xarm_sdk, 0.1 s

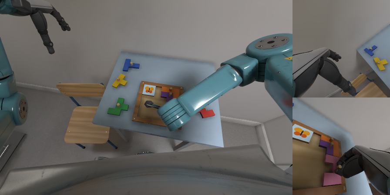R 330 -153 38, 0 1 -100, 68 -74 0, 9, tips 16 34 125, 22 59 126, 4 58 126. L 530 249 283, 0 0 -100, -99 17 0, 96, tips 15 12 123, 21 -106 124, 4 -106 125. Camera 135 -6 540, 48 -4 -87, -9 -100 0
right.set_servo_cartesian([329.6, -153.3, 37.9, -179.8, -0.5, 42.6])
right.set_gripper_position(83)
right.move_thumb(15.5, 34.1, 124.7)
right.move_index(21.6, 59.5, 125.8)
right.move_middle(4.2, 57.5, 125.6)
left.set_servo_cartesian([530.0, 248.8, 283.3, -179.9, -0.1, -99.7])
left.set_gripper_position(850)
left.move_thumb(15.2, 12.0, 123.1)
left.move_index(21.2, -105.7, 124.2)
left.move_middle(4.1, -106.2, 125.3)

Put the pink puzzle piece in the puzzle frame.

right.set_servo_cartesian([329.6, -153.3, 39.9, -179.8, -0.5, 42.6])
right.set_gripper_position(126)
right.move_thumb(15.5, 31.1, 124.7)
right.move_index(21.6, 62.5, 125.8)
right.move_middle(4.1, 60.5, 125.6)
left.set_servo_cartesian([530.0, 248.8, 283.4, -179.9, -0.1, -99.7])
